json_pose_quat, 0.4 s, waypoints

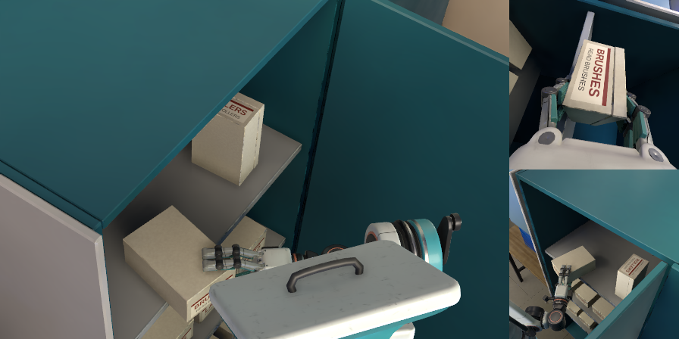R 423 80 40, 52 85 -1, 1 0 100, 79. Camera -309 641 1453, 48 -43 -76, -59 -80 7
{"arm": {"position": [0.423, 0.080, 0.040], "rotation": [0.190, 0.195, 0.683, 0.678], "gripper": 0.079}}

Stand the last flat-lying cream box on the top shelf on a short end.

{"arm": {"position": [0.430, 0.082, 0.072], "rotation": [0.159, 0.281, 0.658, 0.680], "gripper": 0.075}}
